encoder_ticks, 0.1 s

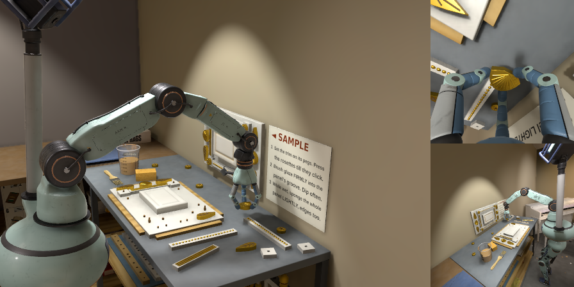R joints 0 54 68 0 52 -2, 639 -4 66, 3 0 -100, 100 3 3, 44, tips 0 -31 147, 26 15 146, -26 15 147. Torso joints 316. Base. Camera -228 -1333 755, 47 84 -27, 88 -48 1
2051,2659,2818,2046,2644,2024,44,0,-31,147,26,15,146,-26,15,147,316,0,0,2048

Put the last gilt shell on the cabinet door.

2038,2585,2971,2044,2567,2039,30,0,-25,145,19,11,144,-17,10,144,316,0,0,2048
